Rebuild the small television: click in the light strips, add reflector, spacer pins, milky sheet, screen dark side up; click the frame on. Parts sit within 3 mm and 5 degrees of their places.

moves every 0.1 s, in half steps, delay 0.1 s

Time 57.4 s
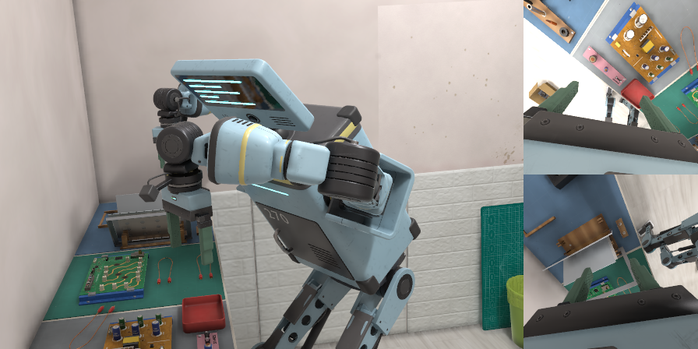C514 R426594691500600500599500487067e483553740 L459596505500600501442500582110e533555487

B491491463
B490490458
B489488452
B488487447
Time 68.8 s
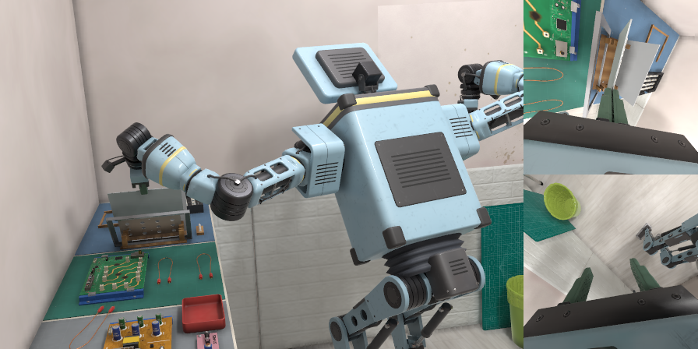C514 R687594757500600500466500406067e722553690 L408604653493582557489443581001e475595598

L494558539e501520503
L495554538e501518503
L496546531
L495538524
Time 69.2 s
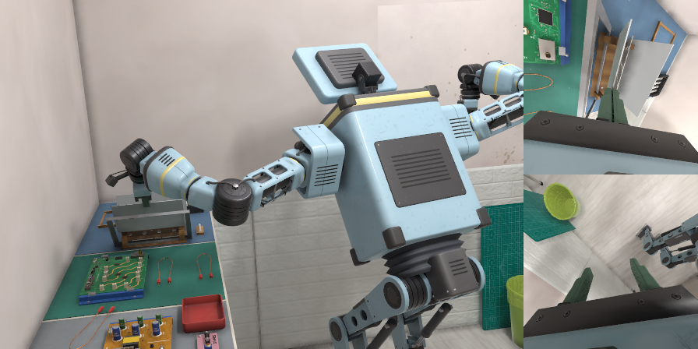C514 R687594757500600500466500406067e722553690 L407616660493582557489443581001e476599598

L497534521
L499528517
L498520513
L497514510
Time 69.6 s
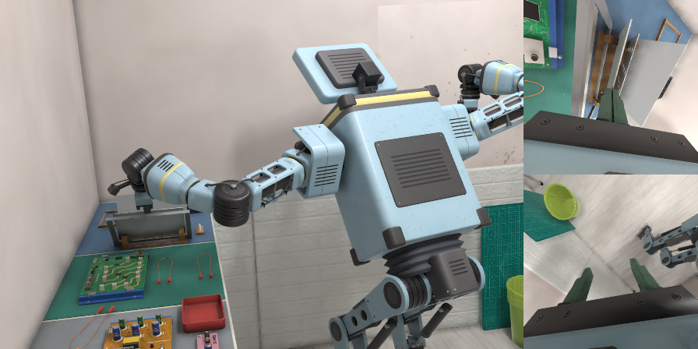C514 R687594757500600500466500406067e722553690 L406623665493582557489443581001e475599598

L498512508
L500508504
hold
hold
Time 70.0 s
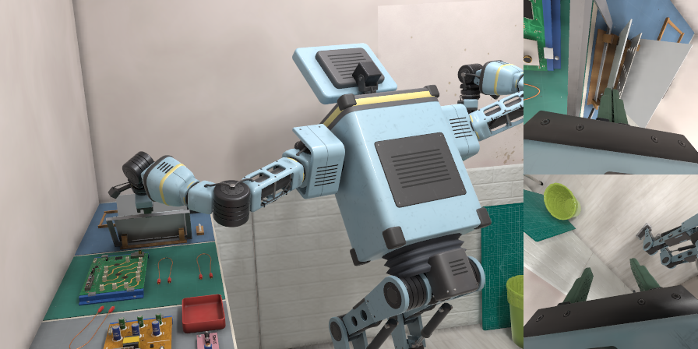C514 R687594757500600500466500406067e722553690 L406625666493582557489442581001e475600599

L500500500500500500510
hold
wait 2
L501498498
L502488492
